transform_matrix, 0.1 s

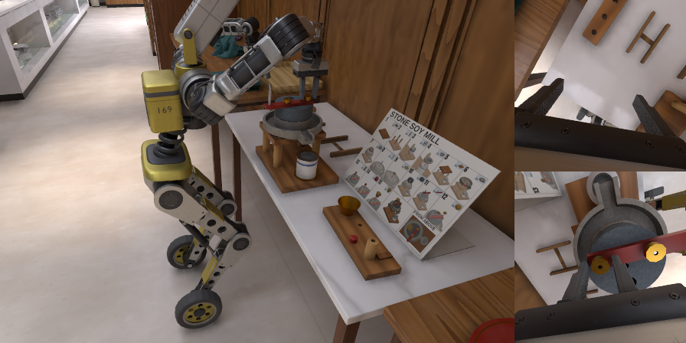R 428 -109 284, 0 0 -100, -100 5 0, 36. L 385 302 252, 24 9 -97, 34 -94 0, 110. Base. Camera -108 -1144 697, 27 80 -54, 95 -31 1
right matrix: -0.051 -0.999 0.004 0.428 -0.999 0.051 0.003 -0.109 -0.003 -0.004 -1.000 0.284; gripper: 0.036
left matrix: 0.909 0.341 0.241 0.385 0.330 -0.940 0.087 0.302 0.256 0.000 -0.967 0.252; gripper: 0.110
base: 0.000 0.000 0.000

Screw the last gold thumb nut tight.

right matrix: 0.410 -0.912 -0.001 0.428 -0.912 -0.410 -0.004 -0.109 0.004 0.003 -1.000 0.284
